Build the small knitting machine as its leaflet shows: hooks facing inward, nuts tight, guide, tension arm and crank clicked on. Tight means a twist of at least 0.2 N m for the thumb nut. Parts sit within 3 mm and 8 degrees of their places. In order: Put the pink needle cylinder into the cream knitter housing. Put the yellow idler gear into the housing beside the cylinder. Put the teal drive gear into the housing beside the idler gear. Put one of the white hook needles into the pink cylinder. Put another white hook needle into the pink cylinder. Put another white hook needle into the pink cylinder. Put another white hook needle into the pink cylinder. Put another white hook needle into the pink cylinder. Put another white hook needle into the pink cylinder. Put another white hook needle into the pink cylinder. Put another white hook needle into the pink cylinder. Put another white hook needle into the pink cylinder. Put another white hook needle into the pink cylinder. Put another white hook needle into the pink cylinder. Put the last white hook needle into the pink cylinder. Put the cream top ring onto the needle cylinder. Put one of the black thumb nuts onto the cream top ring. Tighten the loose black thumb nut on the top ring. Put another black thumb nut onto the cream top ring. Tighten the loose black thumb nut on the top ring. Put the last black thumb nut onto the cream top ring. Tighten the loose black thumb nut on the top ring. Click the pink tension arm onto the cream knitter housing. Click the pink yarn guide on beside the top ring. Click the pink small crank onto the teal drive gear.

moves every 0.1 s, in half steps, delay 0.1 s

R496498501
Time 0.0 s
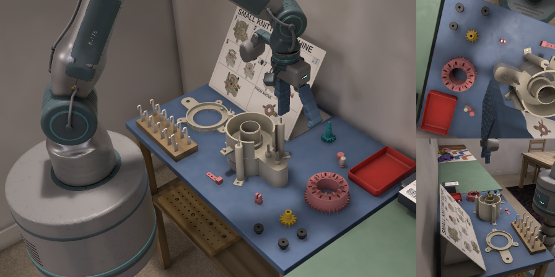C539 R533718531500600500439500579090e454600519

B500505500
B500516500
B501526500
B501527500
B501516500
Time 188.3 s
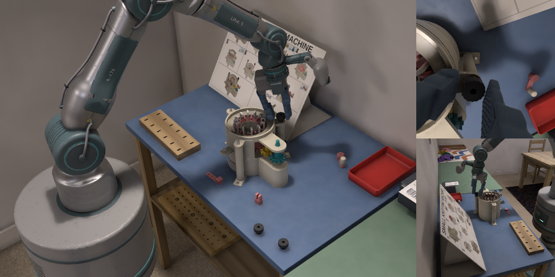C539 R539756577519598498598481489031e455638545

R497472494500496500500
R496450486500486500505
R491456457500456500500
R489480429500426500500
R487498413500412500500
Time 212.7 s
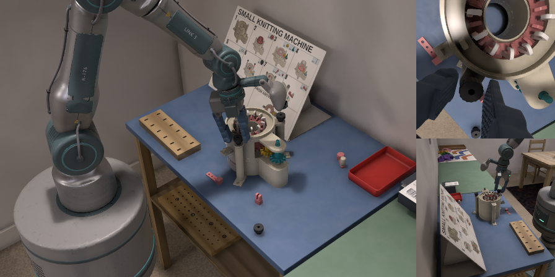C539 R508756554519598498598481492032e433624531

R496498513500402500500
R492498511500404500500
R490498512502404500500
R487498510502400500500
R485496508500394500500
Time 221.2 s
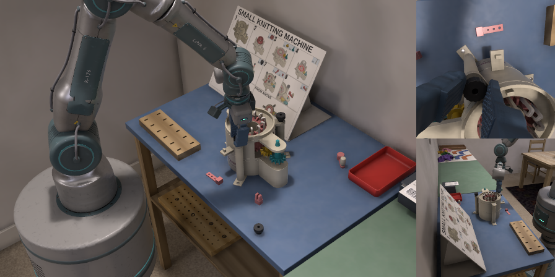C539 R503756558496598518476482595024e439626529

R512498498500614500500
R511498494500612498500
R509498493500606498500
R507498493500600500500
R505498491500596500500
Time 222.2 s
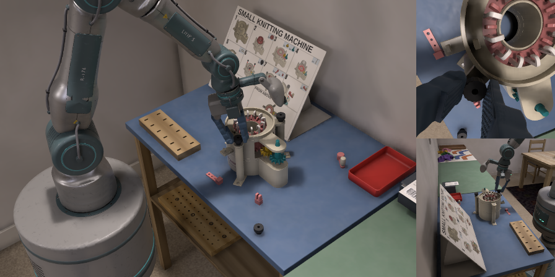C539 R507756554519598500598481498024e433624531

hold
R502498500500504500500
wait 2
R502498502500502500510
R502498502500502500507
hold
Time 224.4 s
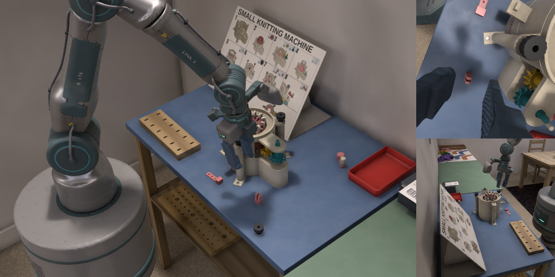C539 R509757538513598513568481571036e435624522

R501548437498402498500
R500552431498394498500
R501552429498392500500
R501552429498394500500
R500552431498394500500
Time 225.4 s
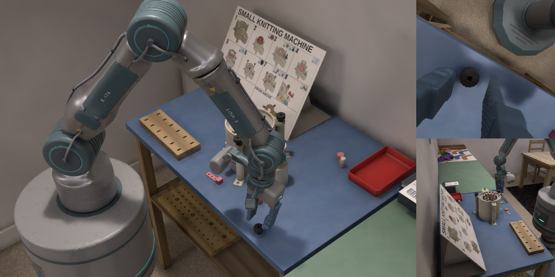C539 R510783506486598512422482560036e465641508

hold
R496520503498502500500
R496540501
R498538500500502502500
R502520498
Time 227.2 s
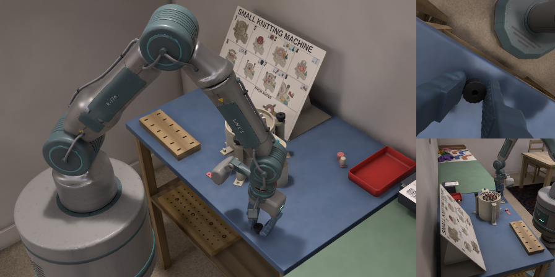C539 R510791505485598511422482560024e470646507

R497474507500492498500
R494448517500482498500
R490428542500458500500
R487424565500436502500
R488420581498420502500
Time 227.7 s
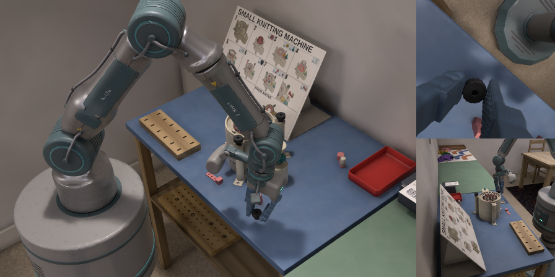C539 R509780511484598508411483541024e464640511

R486416585500414500500
R486416585500412500500
R486416585500414502500
R487416587500414502500
R487418587502412502500
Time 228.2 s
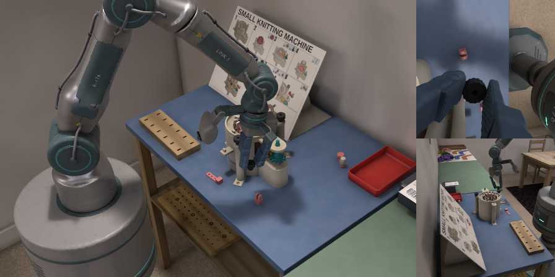C539 R507758534484598493408482466024e450631526

R486432593502406502500
R487450599500400502500
R487470603500398500500
R487484605502398500500
R487496605502396500500
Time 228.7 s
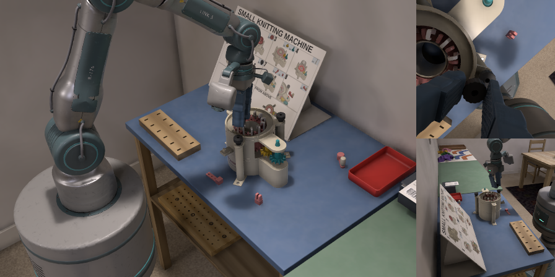C539 R504745560495598482470481406024e438627536

R487506605502396500500
R489514603502400502500
R490520595504410501500
R491526572504430499500
R493528546504454499500
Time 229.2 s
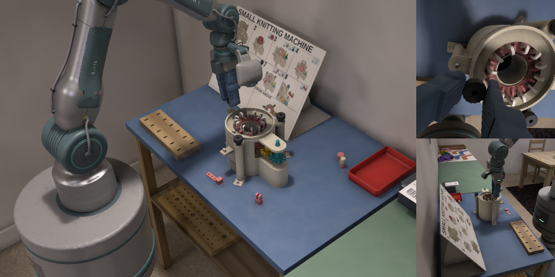C539 R502748587510598484555481419024e435628546

R497518521502478500500
hold
R500500498
hold
hold
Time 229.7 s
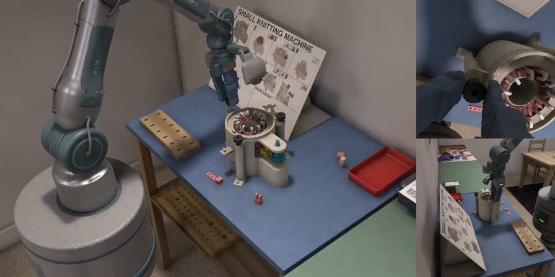C539 R501751591513598487566482428024e436630549

hold
R500498498
R499498496
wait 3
R500506500502498500500
R500514502
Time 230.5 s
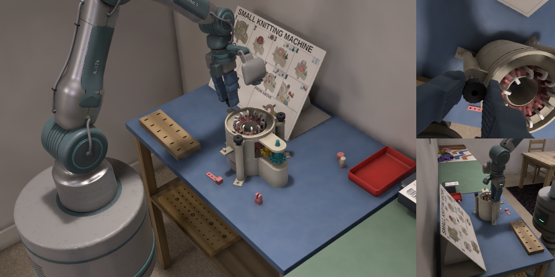C539 R501751591513598486566482427024e436630549

R500518500502500498500
R498514500502500498500
R498506498
hold
R500498498
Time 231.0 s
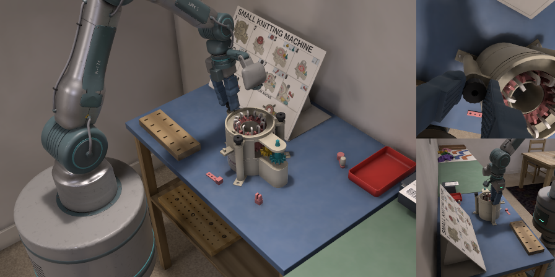C539 R501755591514598488567482428024e438631551

hold
R498498498500506500500
R495498497500532500500
R493498495502564502500
R489498494502592502500
R485498496500612500500
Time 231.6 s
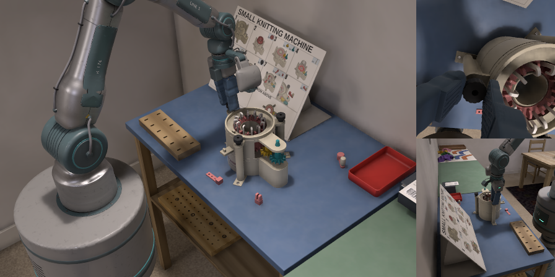C539 R501755591510598485548482414024e439631551

R484498498500620500500
R484498502502620500500
R486498504502620500500
R487498508502622502500
R489498510502622500500
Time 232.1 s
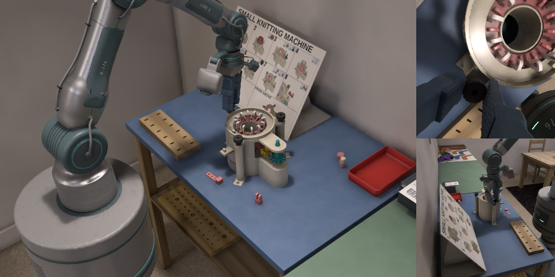C539 R498755590494598484457482411024e443634553

R492498513502620500500
R496498513500620500500
R500498514500620500500
R502498514502620500500
R506498513502620500500
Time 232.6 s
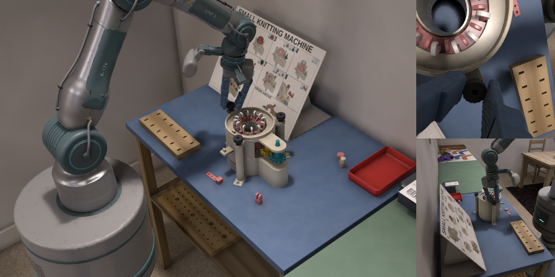C539 R496756594482598501402482511024e445634550

R510498511500620500500
R511498508500620500500
R513498506500622500500
R515498504502620500500
R514498500500616498500
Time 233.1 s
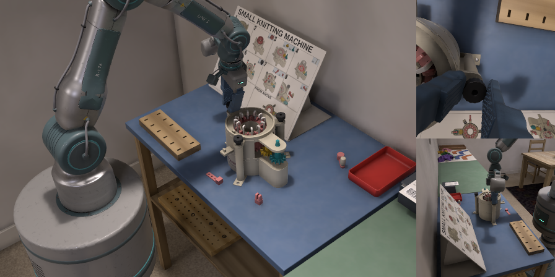C539 R498756597493598517467482593024e442631546

R514498496500612498500
R513498494502606500500
R511498492500602500500
R509498491500600500500
R508498489500600500500
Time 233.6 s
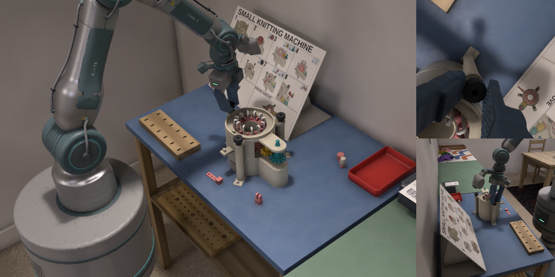C539 R501755596511598515561482577024e437628545

R506498487500602500500
R504498485500602500500
R502498486500604500500
R498498486500598500500
R498498488500586500500
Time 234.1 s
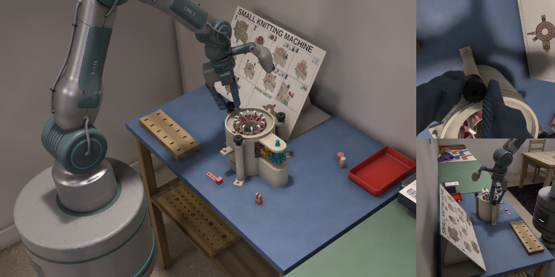C539 R503756593518598501598482496024e436629547

R497498492500556500500
R499498494500524500500
R500498498500506500500
R500498498
R500498498500500500510
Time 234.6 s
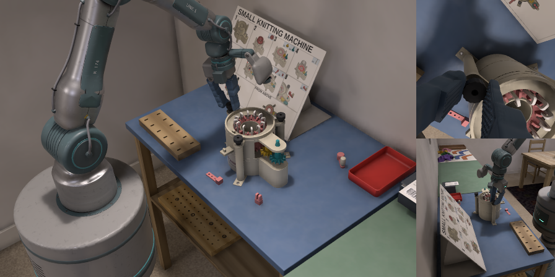C539 R502756592517598493587482455024e437630549

R502498498500500500508
R503498495500498500500
R504496499500476500500
R503496506498446500500
R501496510498418500500
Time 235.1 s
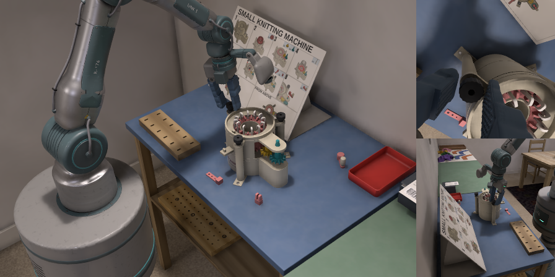C539 R503756592517598494590482460032e437630549

R500498514500400500500
R498496514502394500500
R494496513502396500500
R492498511500398498500
R489498510500398498500
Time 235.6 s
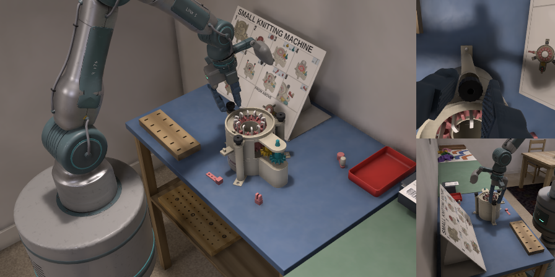C539 R503755595516598508588482543032e436629546

R487498508502398500500
R485496506502396502500
R482496505500394502500
R482498503500388500500
R481498497500384500500
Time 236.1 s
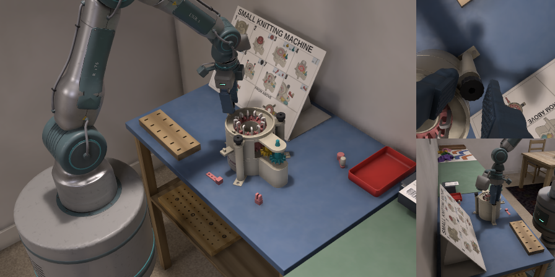C539 R500755598504598518516482597032e438629545

R481498493500380500500
R482498491500380502500
R486498486500380502500
R489498483500380500500
R491498481500378500500
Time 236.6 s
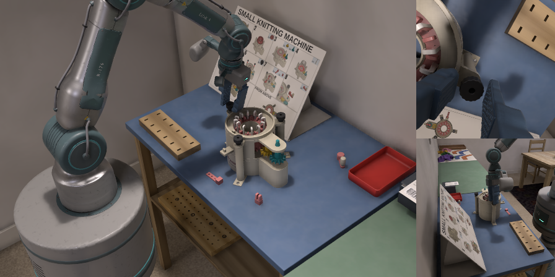C539 R496755596486598512421482559032e443632547

R495498481498378500500
R501500482498380500500
R504498483498380498500
R506498483500380498500
R510498484500380500500
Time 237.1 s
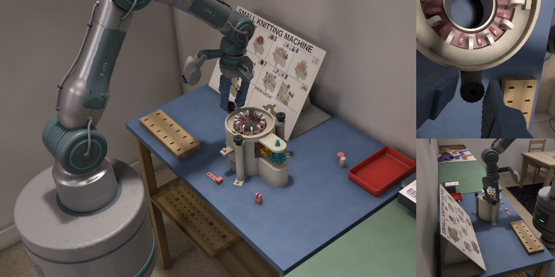C539 R496755592484598493412483455032e445634551

R512498488498380500500
R517498493498380498500
R516496498500380498500
R516496500500380498500
R514496502500390498500
